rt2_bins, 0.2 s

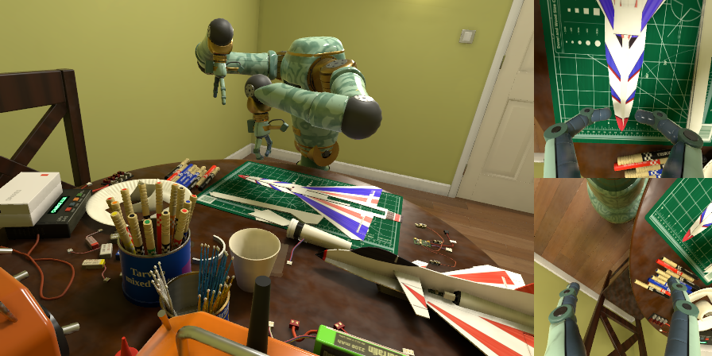R 357 20 178, 0 0 -100, 0 100 0, 83, tips 0 -50 96, 0 49 97. L 291 228 66, -12 12 -99, 72 70 0, 20, tips 0 16 84, 0 -15 85. Camera 600 950 358, -37 -84 -40, -92 37 8

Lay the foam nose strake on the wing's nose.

0 128 128 128 128 128 128 0 128 128 128 128 128 128 133 123 148 128 128 128 193 128 128 128 128 128 128
